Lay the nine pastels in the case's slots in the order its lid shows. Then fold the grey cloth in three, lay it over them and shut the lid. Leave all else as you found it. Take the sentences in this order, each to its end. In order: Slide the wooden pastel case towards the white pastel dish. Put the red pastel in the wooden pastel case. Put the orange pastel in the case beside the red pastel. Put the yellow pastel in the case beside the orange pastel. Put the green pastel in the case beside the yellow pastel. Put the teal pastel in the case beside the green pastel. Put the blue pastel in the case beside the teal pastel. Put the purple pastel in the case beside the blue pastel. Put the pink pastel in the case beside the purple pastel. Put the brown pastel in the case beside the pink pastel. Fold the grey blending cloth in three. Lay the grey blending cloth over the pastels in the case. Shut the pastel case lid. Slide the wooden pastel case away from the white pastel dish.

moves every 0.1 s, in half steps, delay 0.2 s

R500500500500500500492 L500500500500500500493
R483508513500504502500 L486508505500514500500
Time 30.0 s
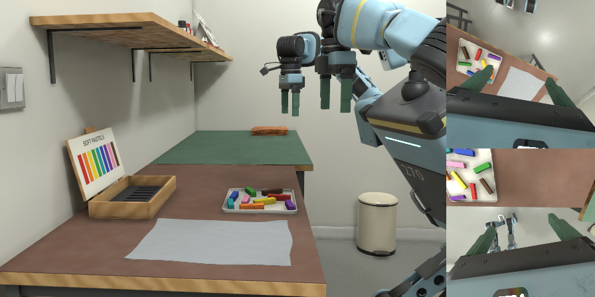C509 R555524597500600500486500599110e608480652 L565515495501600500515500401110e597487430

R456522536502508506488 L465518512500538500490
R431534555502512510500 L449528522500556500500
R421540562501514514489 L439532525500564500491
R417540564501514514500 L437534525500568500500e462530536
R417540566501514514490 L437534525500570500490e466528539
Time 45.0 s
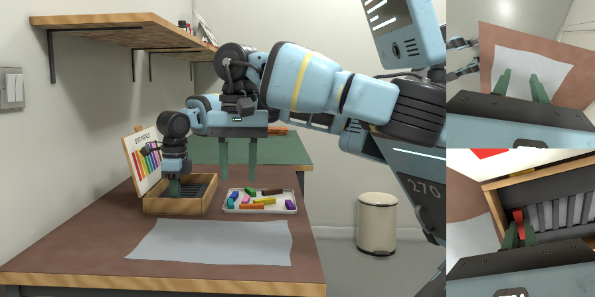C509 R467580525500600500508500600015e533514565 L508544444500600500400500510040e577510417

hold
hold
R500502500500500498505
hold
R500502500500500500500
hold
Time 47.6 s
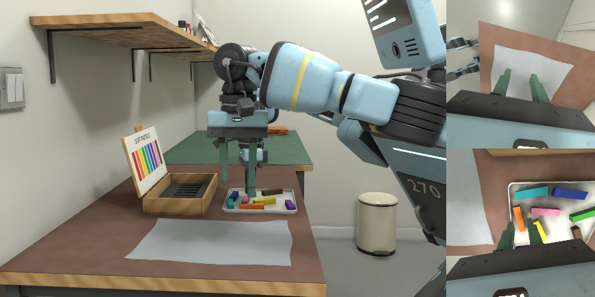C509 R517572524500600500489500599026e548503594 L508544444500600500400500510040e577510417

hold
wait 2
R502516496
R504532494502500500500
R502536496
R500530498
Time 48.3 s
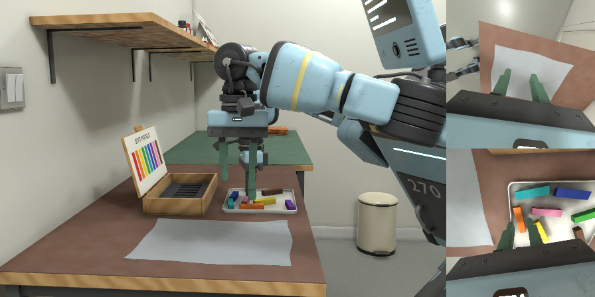C509 R518577523500600501489499599026e547504593 L508544444500600500400500510040e577510417

R500518500
hold
hold
R500498500500500500487
hold
R500500500
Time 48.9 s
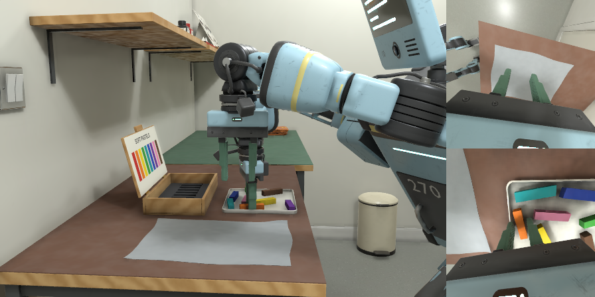C509 R518580523500600501489499599026e546505592 L508544444500600500400500510040e577510417

hold
hold
R500500500500500500497
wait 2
R500470500
R492440502
R462430506500504500500
R427438513500508500500
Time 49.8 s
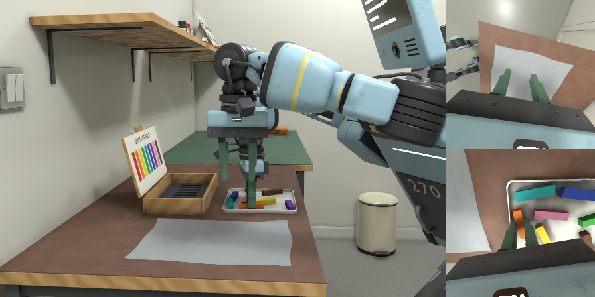C509 R517574523500600500489500599015e548502592 L508544444500600500400500510040e577510417

R397464519500512500500e483502475
R379488527500514500500
R373500528502514500500
R373502526502514502500
R383516523502514502500
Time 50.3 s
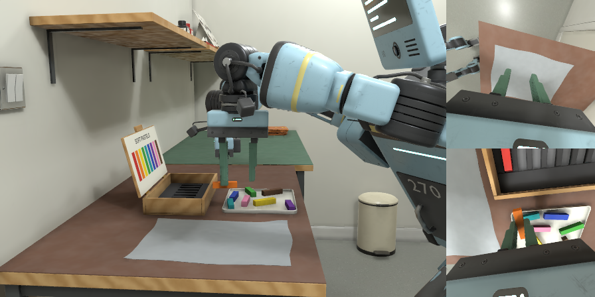C509 R493565528501600500499500600015e543502584 L508544444500600500400500510040e577510417

R399532521500512502500
R435548513
R472554507502502502500
R492536502
hold
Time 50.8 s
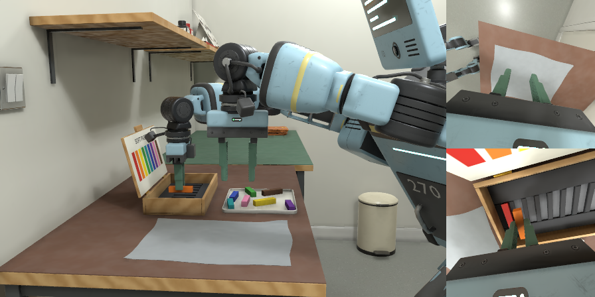C509 R468573533501600500508500600015e535511570 L508544444500600500400500510040e577510417

R500502500
hold
hold
hold
hold
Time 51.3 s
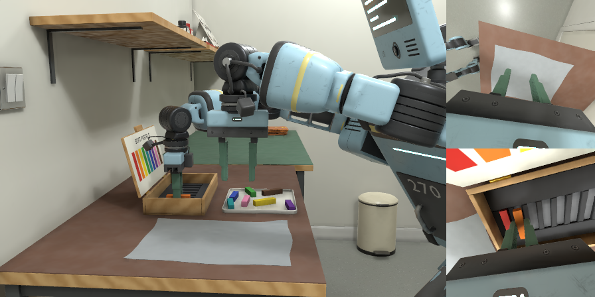C509 R468576533500600501509499600015e534511570 L508544444500600500400500510040e577510417

R500504500498500500500
R500508500
R500512500
R500512498
R500512498
R500512500
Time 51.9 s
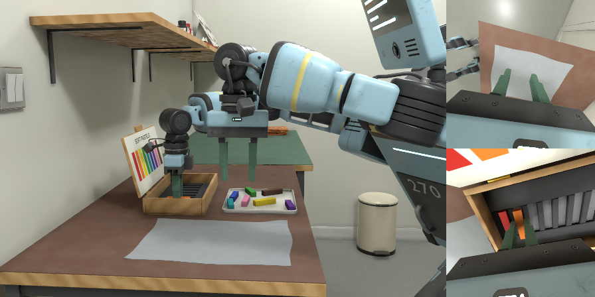C509 R468579533500600500509500600015e534512571 L508544444500600500400500510040e577510417

R500508500
hold
hold
R500500500500500500505
hold
hold
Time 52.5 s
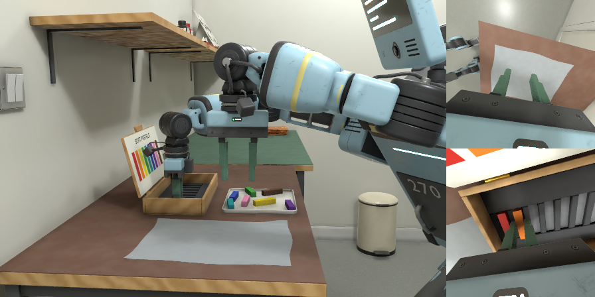C509 R468580533500600500509500600016e534513570 L508544444500600500400500510040e577510417

hold
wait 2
R500476500
R504452500
R524436499500494502500
R550436502500488500503
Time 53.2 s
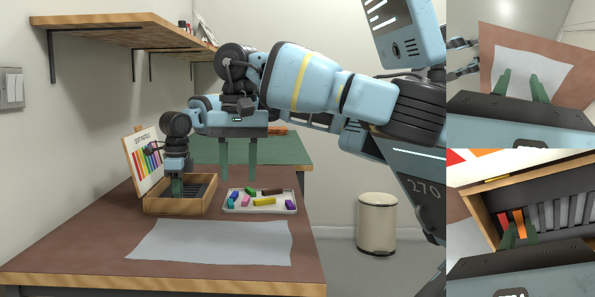C509 R468576533500600500509500600020e535511571 L508544444500600500400500510040e577510417

R578456504500482500500
R600484505500476498500
R612498505500472498500e544498582
R618502503498472498500
R622502504498472498500
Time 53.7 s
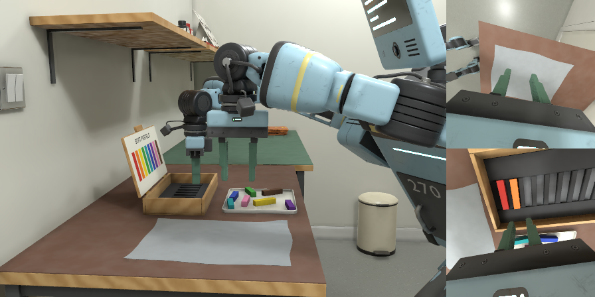C509 R490565534499600500490500599023e545503588 L508544444500600500400500510040e577510417

R622502504500470498503
R618508503500472498500
R610516503500474498500
R580530504500480498500
R542544502500490498500
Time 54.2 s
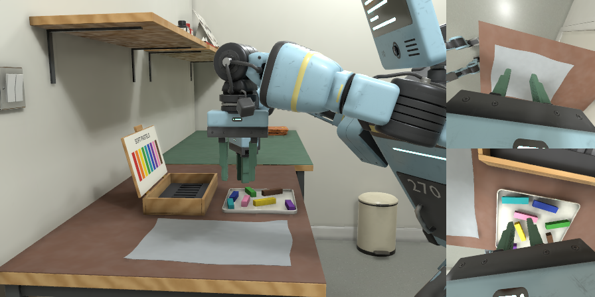C509 R519566535499600500466500594026e556506605 L508544444500600500400500510040e577510417

R516536501500496496500
R504514500
hold
hold
hold
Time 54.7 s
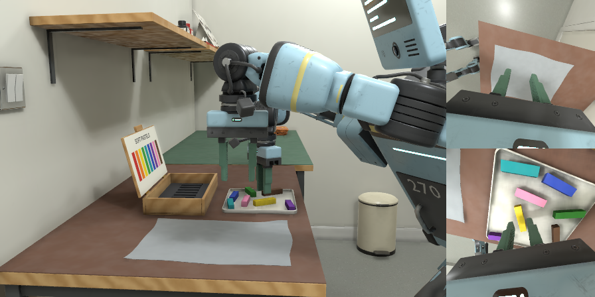C509 R527573536500600500459500591026e557509607 L508544444500600500400500510040e577510417

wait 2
R500518500
R500532500e494518502
R500536500
R500530500500500502500
R500516500
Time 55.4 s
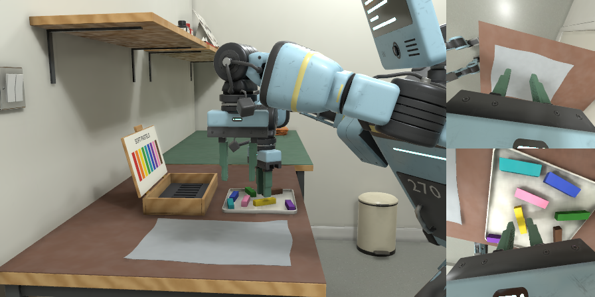C509 R527578536500600500459500591026e556511606 L508544444500600500400500510040e577510417

hold
R500500500
R500500500500500500487
hold
hold
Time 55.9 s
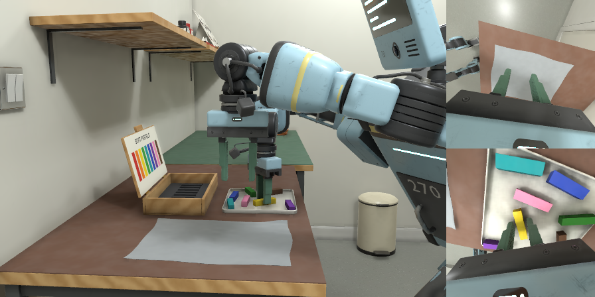C509 R527581536499600500459500591016e555512606 L508544444500600500400500510040e577510417

hold
hold
R500500500500500500497
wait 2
R500472500
R494444502
R470430503500508500500
R440434505500516500500
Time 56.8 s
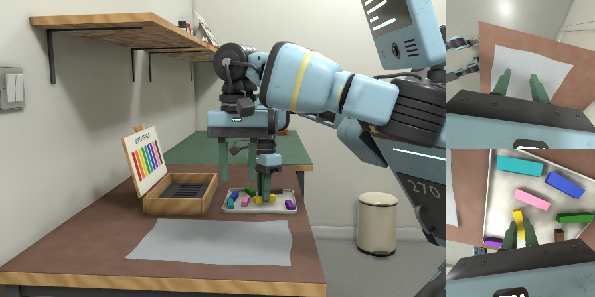C509 R526573536499600500460500592015e556510607 L508544444500600500400500510040e577510417

R406460508500522500500
R383486511500528500500
R373500512502532500500e458496450
R373502512502532500500e455496440
R375502512500530502500e455500436
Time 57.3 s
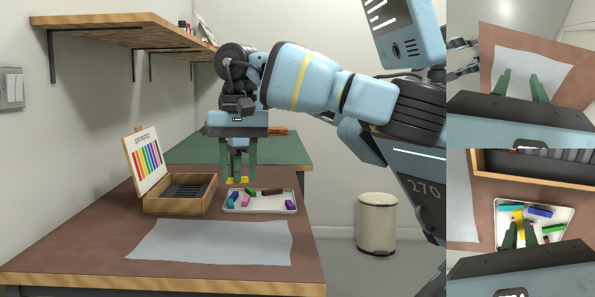C509 R498565538500600500484500599015e550505597 L508544444500600500400500510040e577510417

R379502513500530502500
R393520511502526502500
R410538508502522502500
R444550505500514502500
R478552503
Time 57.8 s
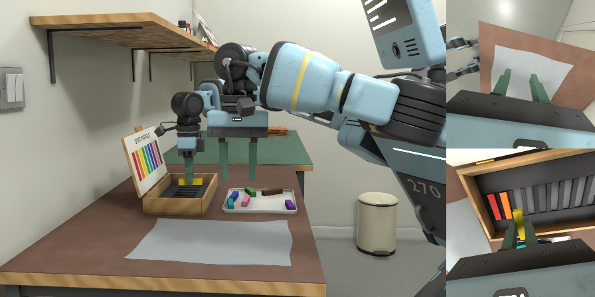C509 R471569540501600500507500600015e538508578 L508544444500600500400500510040e577510417

R496536502
hold
R500502500
hold
hold
